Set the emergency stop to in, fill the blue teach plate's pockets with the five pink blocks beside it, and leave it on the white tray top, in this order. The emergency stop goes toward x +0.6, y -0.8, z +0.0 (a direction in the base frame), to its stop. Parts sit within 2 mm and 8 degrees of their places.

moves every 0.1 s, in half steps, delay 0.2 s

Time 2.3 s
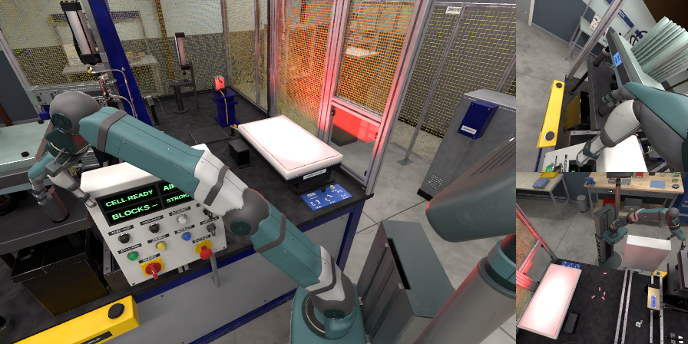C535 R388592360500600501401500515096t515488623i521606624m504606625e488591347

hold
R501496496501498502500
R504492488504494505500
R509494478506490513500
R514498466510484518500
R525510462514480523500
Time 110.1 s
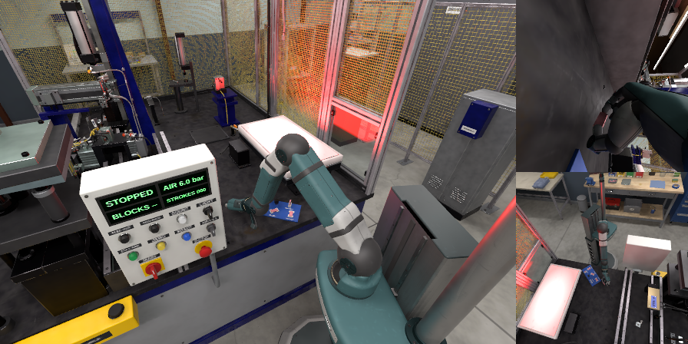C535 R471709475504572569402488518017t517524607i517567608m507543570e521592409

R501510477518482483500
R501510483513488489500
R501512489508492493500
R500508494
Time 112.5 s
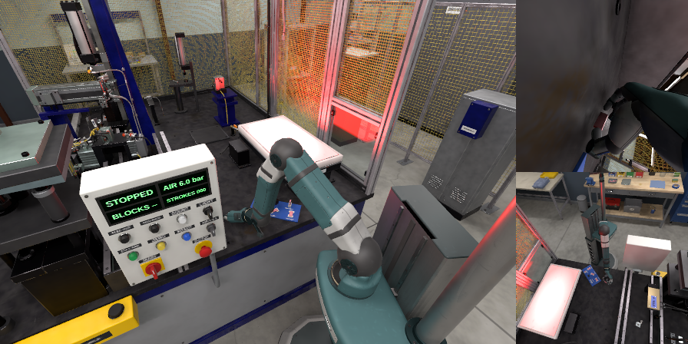C535 R471714469501558582400504498026t516519607i516575608m507543573e517595409

R500492500490506501500
R501486502480510505500
R501482502475516506500
R500480500472518510500
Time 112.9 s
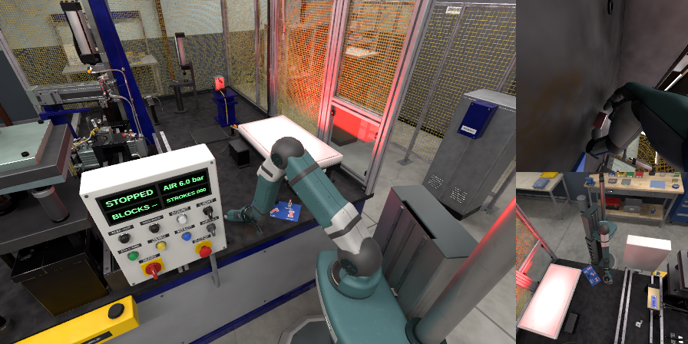C535 R471713469503562578400503501026t516519607i516575608m507543574e518594408

R498482501472520512500
R499490503475522515500
R501496502479522518500
R501498502482524521500
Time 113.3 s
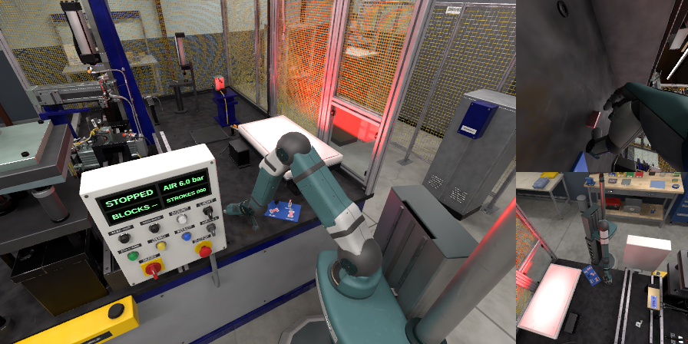C535 R471710468507577564401497515026t516519607i516575608m507543574e521589406

R501500502482524523500
R501500502482524521500
R501500502482524521500
R503500501482524523500
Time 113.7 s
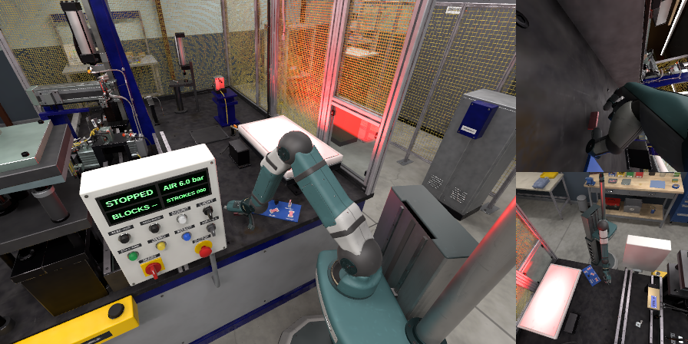C535 R471710468505586551407486533026t516519607i516575608m507543574e522588406

R503500501482524523500
R501500502482522521500
R501500502482522521500
R503500501482524523500
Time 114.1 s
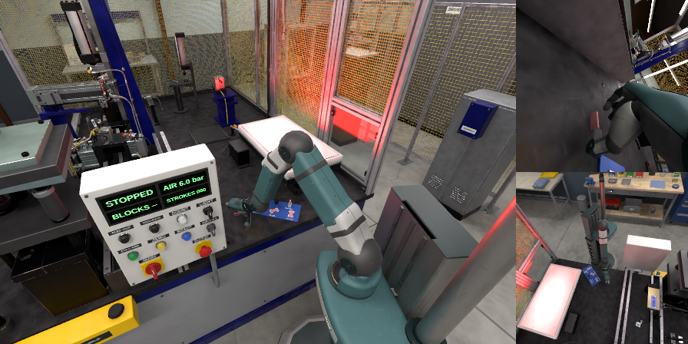C535 R471710468498593538417477551026t516519607i516575608m507543574e523588407

R503500501482524523500
R503500501484522522500
R501500502484522522500
R501500502482524523500
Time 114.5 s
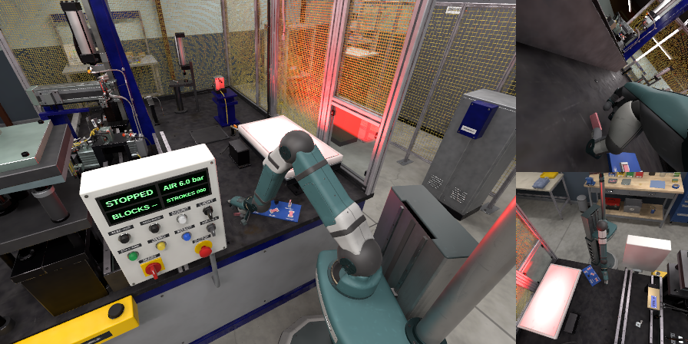C535 R471710468488596526432473568026t516519607i516575608m507543574e524588407

R503500501482524523500
R502500499482522523500
R502500499482522523500
R501502502482522523500
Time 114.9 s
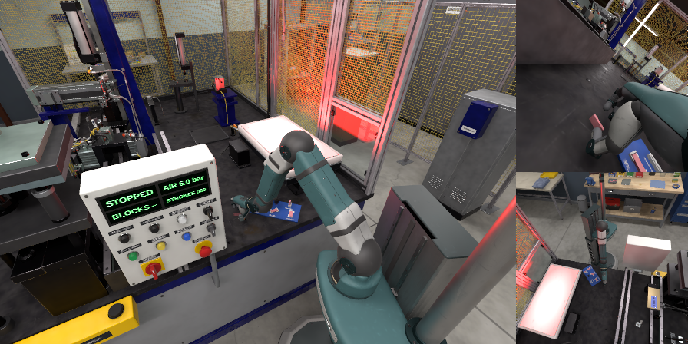C535 R471710468475595517450472582026t516519607i516575608m507543574e524589408

R501502502482522523500
R503500501482522523500
R503500501482522523500
R503500501483522525500
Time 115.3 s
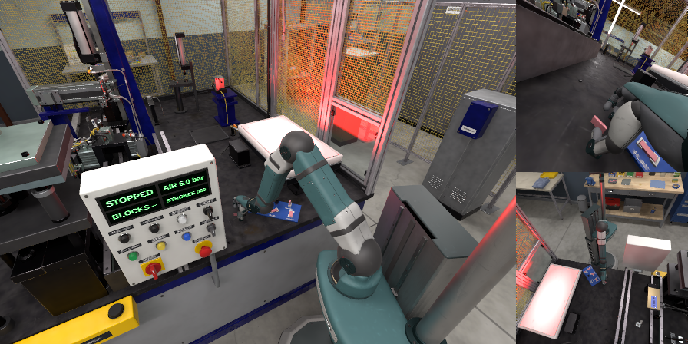C535 R470711468461592510469477592026t516519607i516575608m507543574e524589409

R501500502483522525500
R501500502482522523500
R503500501482522523500
R503500501484522522500
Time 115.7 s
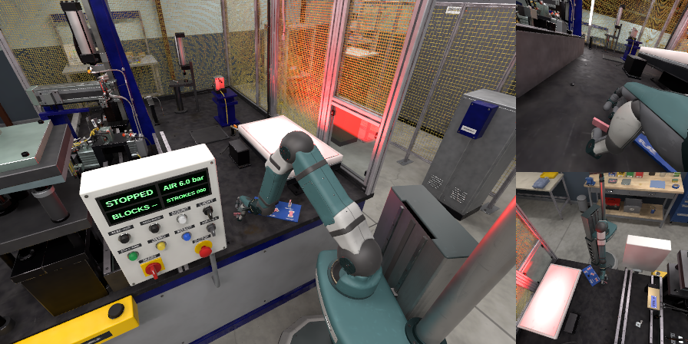C535 R470710468447585506489486598026t516519607i516575608m507543574e524590410

R500500500486520522500
R500502500489514517500
R500500500491510511500
hold
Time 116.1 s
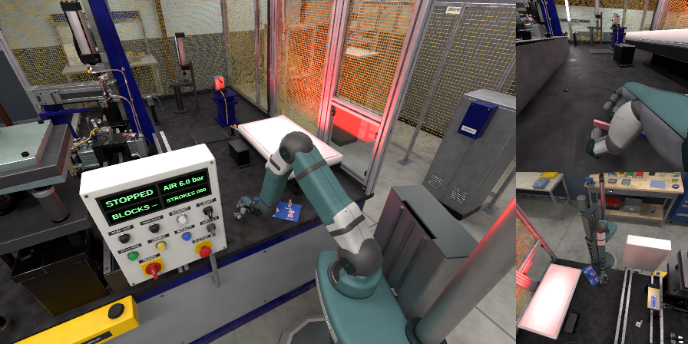C535 R470710468435576506505497600026t516519607i516575608m507543574e524591411

R502500499
R502500499500500500500
hold
R500502500t501506500i501494500
R501510502t501508500i500497500
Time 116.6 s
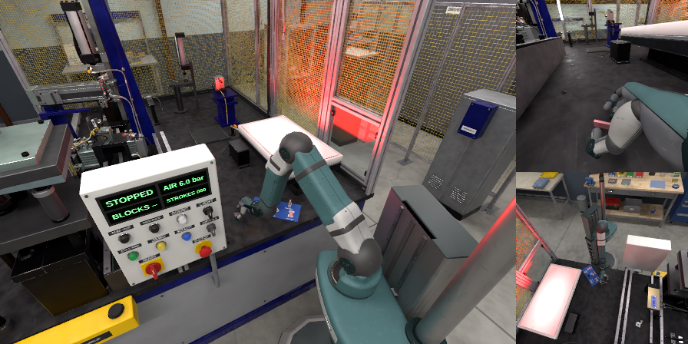C535 R470710468432573506509500600026t516519607i516575608m507543574e524591411

R501518504t501508498i501493497m500500498
R501522502t501507500i501495500m500500501
R501520502
R500512500t500499501i500497502
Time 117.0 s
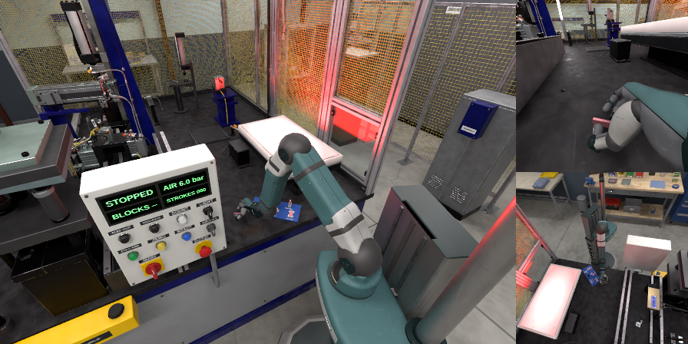C535 R470712468432573506509500600015t517526606i517569606m507543573e523593412

Rt500499500i500497500
Rt500501500
Rt500503498i501495498m500500499
Rt500504500i500495500
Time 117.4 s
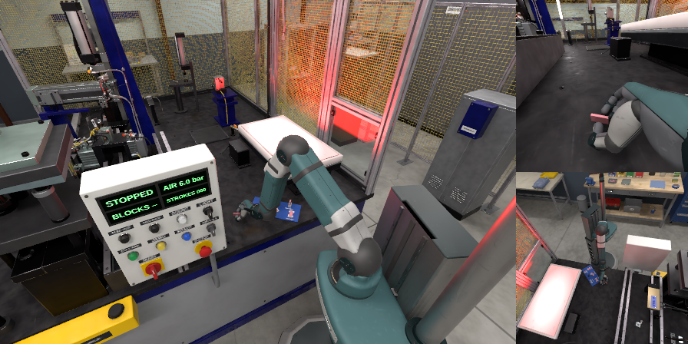C535 R470715468432573506509500600011t518528607i518565608m507543575e522595413

Rt500504500
Ri500496501m499500500
Rt500503500i501495500
Ri501495500
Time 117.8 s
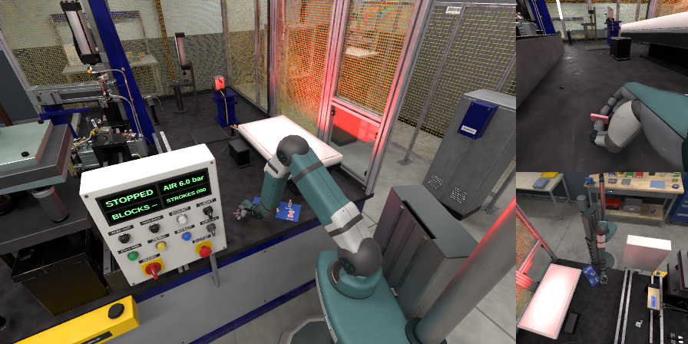C535 R470715468432573506509500600005t518532606i518560608m507543574e523595413

Rt500503500i501495500
Rt500498500i500495500
Rt500499499i500499499
Rt500502498i500498498m500501499
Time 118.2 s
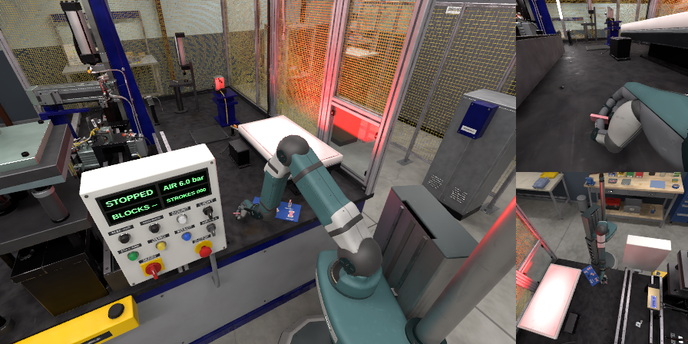C535 R470715468432573506509500600000t518535606i519554608m506543574e523595413

Rt501506498i501496497m501500497
Rt501506498i501495498
Rm500500497
Rt500505498m500500497
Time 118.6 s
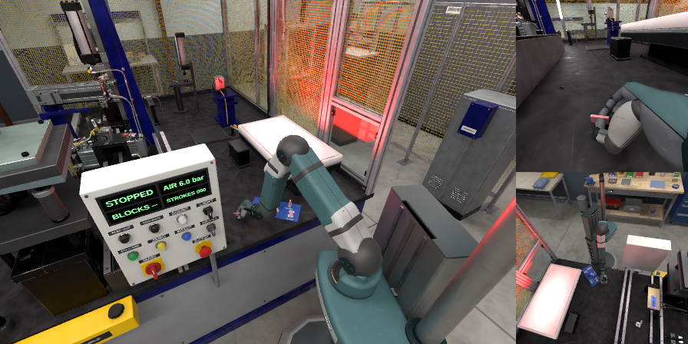C535 R470715468432573506509500600000t518536605i519553607m506543572e523595413

Ri500495497m500500497
Rm500500497
Rm500500497
R501496502t501504498i501496498m500500497
R503490501t501504499m500500497
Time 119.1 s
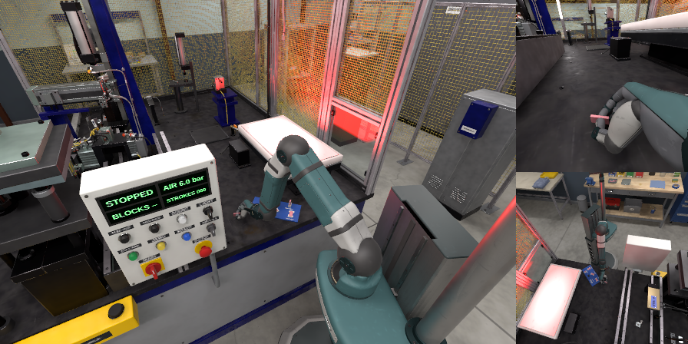C535 R470715468432573506509500600000t518536606i519552607m507543568e523595413

R510486505501502502500m500501498
R519482513501506502500t500503499i500497498
R534480524499510503500
R550480534499514504500
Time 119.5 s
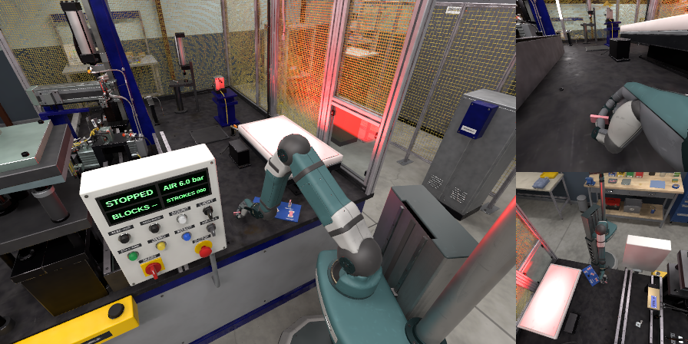C535 R471713469432573507510500600000t518536606i519552608m507544564e523594413

R565480541502518506500m500500501
R576482550502522506500
R581490553502522506500t500502499
R583496552502522506500m500500501
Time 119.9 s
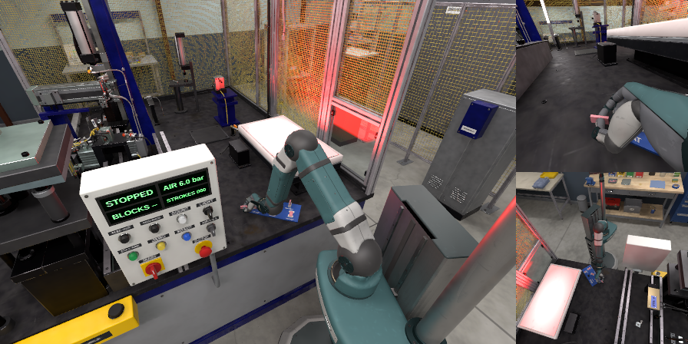C535 R480709476431571514520500598000t518536606i519553608m507544564e529591414

R575500546502520506500
R564504539502518506500m500500501
R547510526501512504500
R531512517501508502500
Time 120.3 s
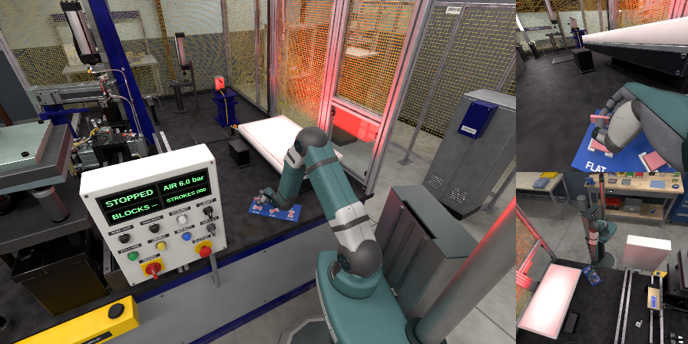C535 R497707487431568525535500594000t517536606i519553608m507544565e537591418

R516506509
hold
hold
hold
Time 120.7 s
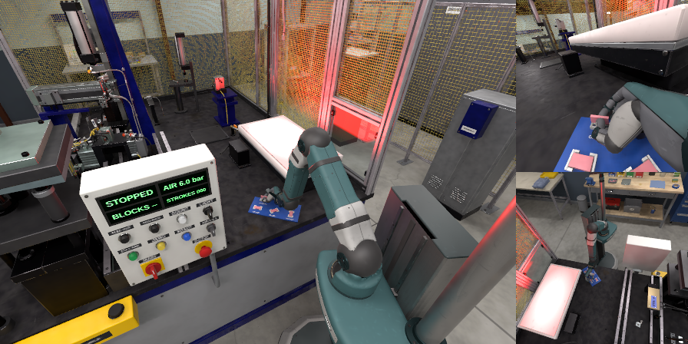C535 R503709491431566530541501591000t517536606i519553608m507544565e540593421

R500508500
R500514500
R500514500
R500510500
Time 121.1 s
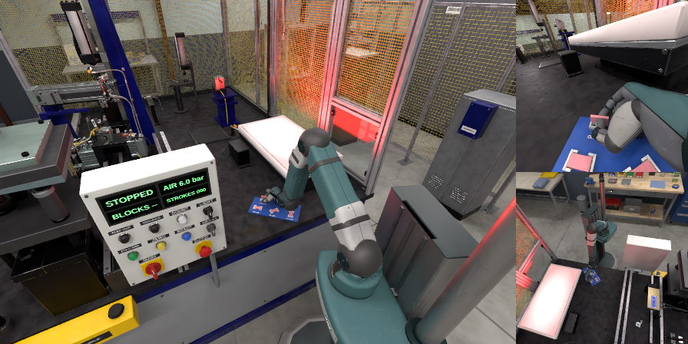C535 R504710491431566530541501591000t517536606i519553608m507544565e540593422

R500508500
R502508499
R502506499
hold
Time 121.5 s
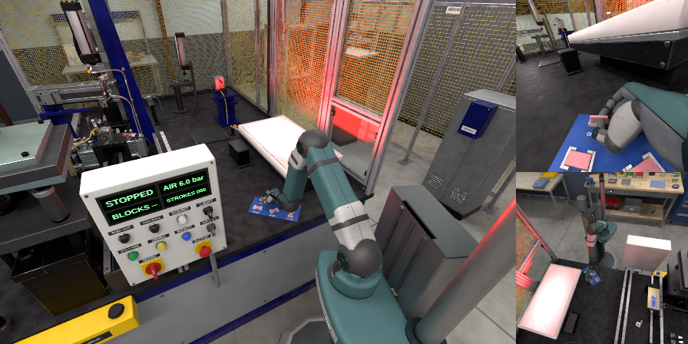C535 R504712491432566530541501591000t518536606i519552607m507544565e539595423

hold
Rt499501499i500499499
Rt500500501i500499500
Rt500498500i500502500
Rt500495500i500504500
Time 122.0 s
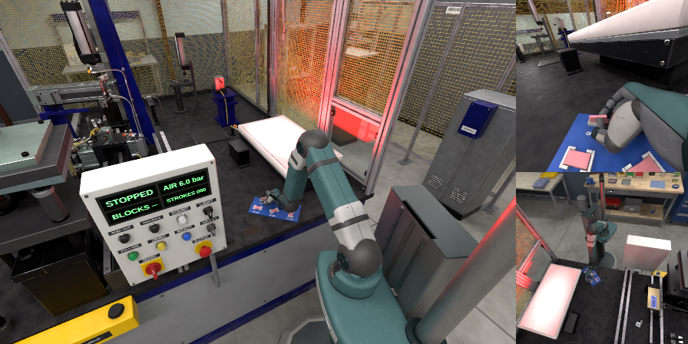C535 R504712491432566530541500591000t518536606i519552607m507544565e539596423

Rt499493500i499510500m500500502
Rt498492501i498511500m500499505
Rt498494501i498509500m500500506
Rt499499501i499502501m500500506
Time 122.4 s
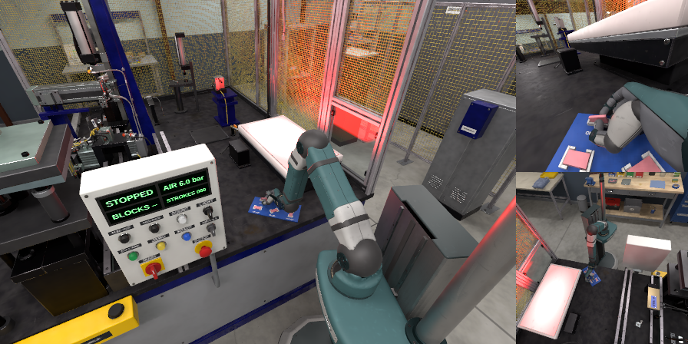C535 R504712491432566530541501591006t519531606i519559607m507544567e539596423

R500500500t500503500
Rt500504499i500498500
Rt500503500
Rm500500501
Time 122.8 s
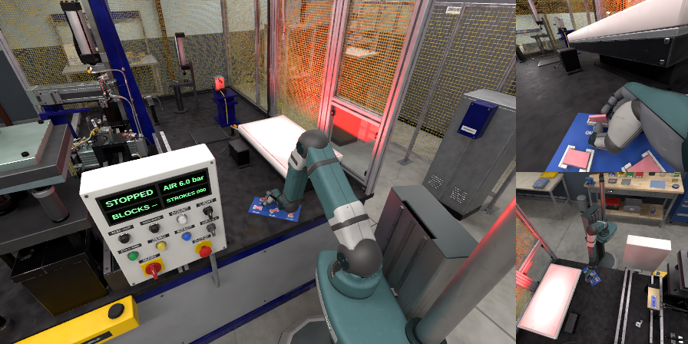C535 R504713491432566530541501591010t517529607i518564608m507544573e539596423

hold
R500498500
R500494500
R500494500
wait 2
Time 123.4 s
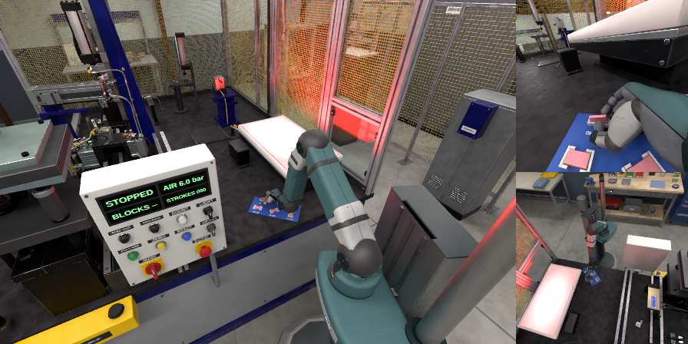C535 R504712491432566530541501591007t517531607i518563608m507544574e539596423

Rt500504499i500495500
hold
Ri500495500
Rt500502500i500495500
Ri500495500
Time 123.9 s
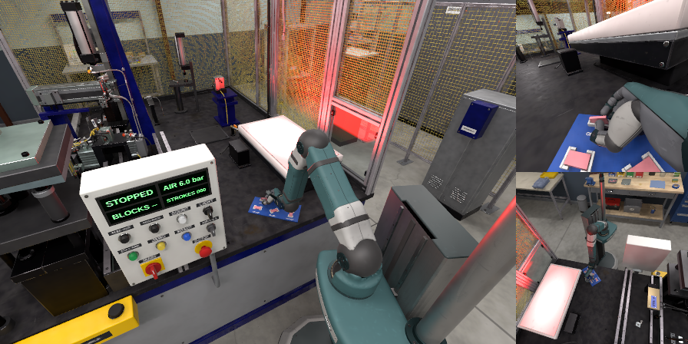C535 R504712491432566530541501591003t517534606i518560608m507544574e539595423

Rt500502500i500495500
Rt500498500i500497500
Rt501500499i501498499m500500499
Rt501503498i501497497m500500497
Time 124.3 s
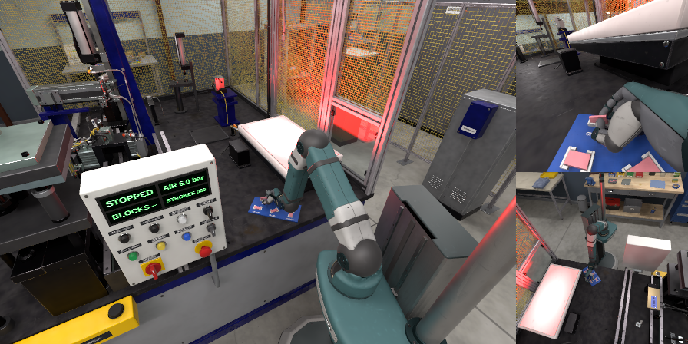C535 R504712491432566530541501591000t517536606i519555608m507544574e539595423

Rt501505498i501496497
Rm500500497
Rt500505498i500495498m500500497
Rm500500497
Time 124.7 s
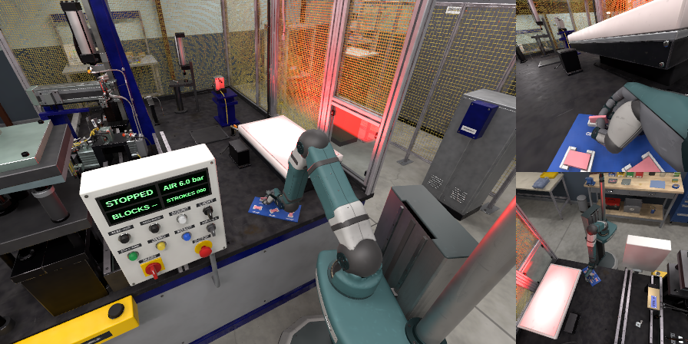C535 R504712491432566530541501591000t518536605i519553607m507544572e539595423

Ri501495498m500500497
Rm500500497
Rm500500497
R500496500t501504498i501496498m500500497
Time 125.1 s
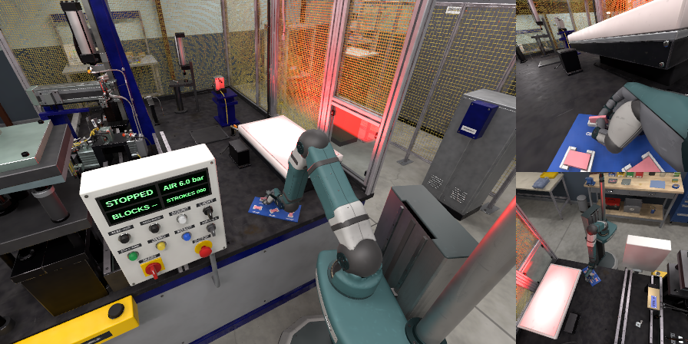C535 R504712491432566530541501591000t517536606i519552607m507544568e539595423

R500492500i501497498m500500497
R500490500m500501498
R500488500t500503499i500497499
R500488500
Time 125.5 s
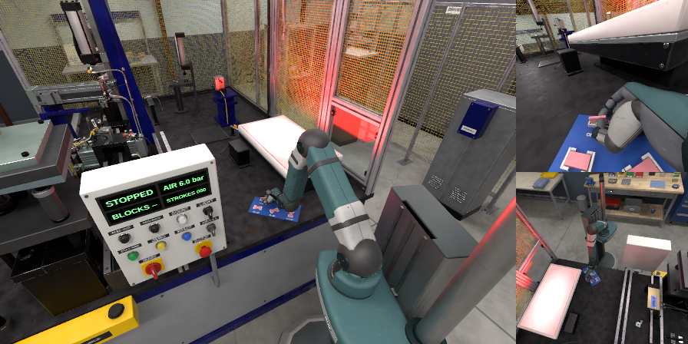C535 R504711491432566530541501591000t518536606i520552608m507544565e540595423

R500490500i500498499m500500501
hold
Rm500500502
hold
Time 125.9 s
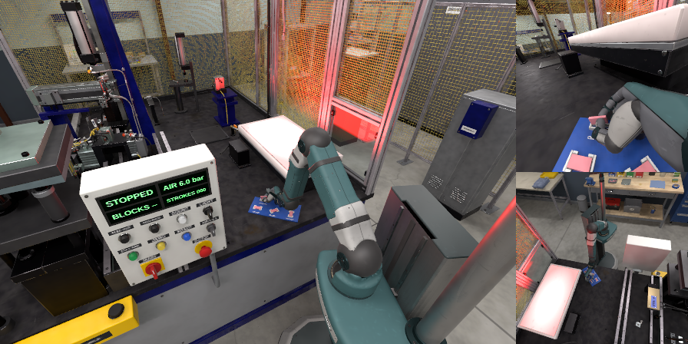C535 R504709491432566530541501591000t517536606i519552608m507545564e540593421

hold
R500502500499502503500
R500504500497502505500t501502499
R502506499497502503500
R501508497499502503500
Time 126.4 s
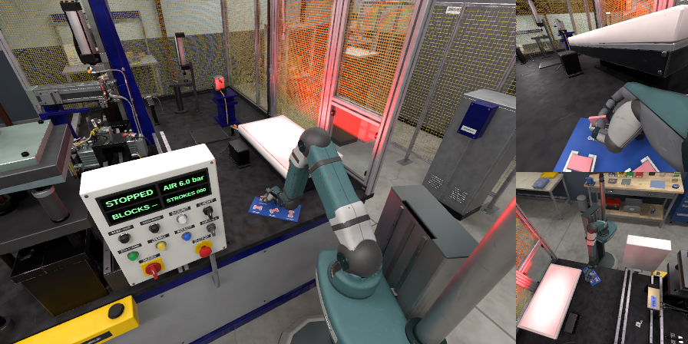C535 R504709491431566531542501591000t517536606i519553608m507545565e540593421

R500510500499502503500
R500510500
hold
hold
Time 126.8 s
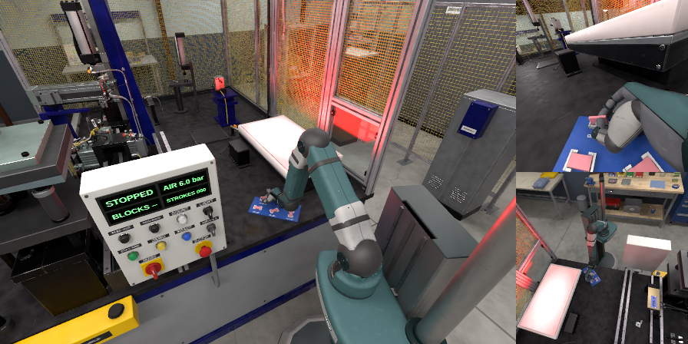C535 R504710491430565531543503590000t518536606i519553608m507545565e540594422

hold
R500502500
R497504499
R497506499
R500506500
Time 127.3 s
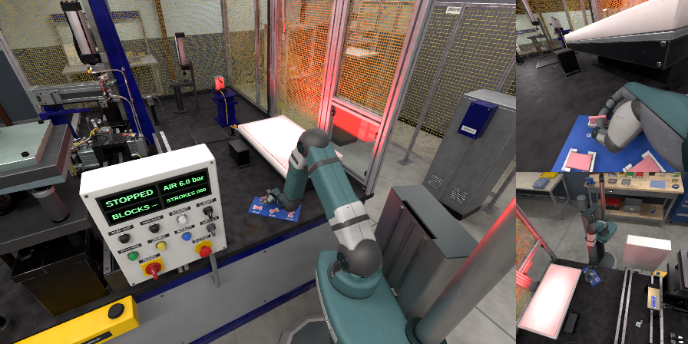C535 R504711491430565531543504590000t518536606i519553608m507545565e540595423

hold
R500502500
Rm500499501
R500502500i500498499
